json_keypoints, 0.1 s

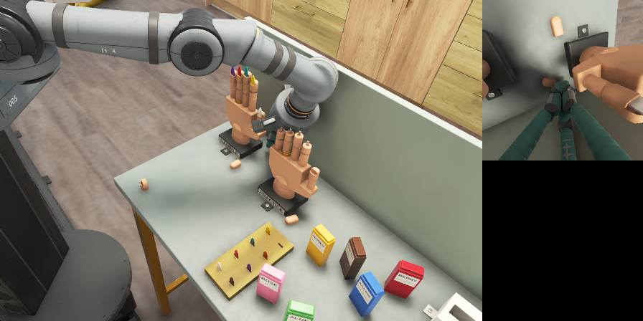R 657 182 32, -20 34 -92, -94 19 27, 3. Base. Camera 625 -529 682, -5 70 -71, 99 11 4
{"arm": {"points": [681.0, 141.7, 142.3, 667.9, 179.8, 28.7, 646.5, 184.2, 35.0]}, "base": [0.0, 0.0, 0.000]}

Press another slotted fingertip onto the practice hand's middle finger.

{"arm": {"points": [679.6, 141.5, 142.9, 672.0, 174.2, 26.9, 646.5, 178.2, 32.7]}}
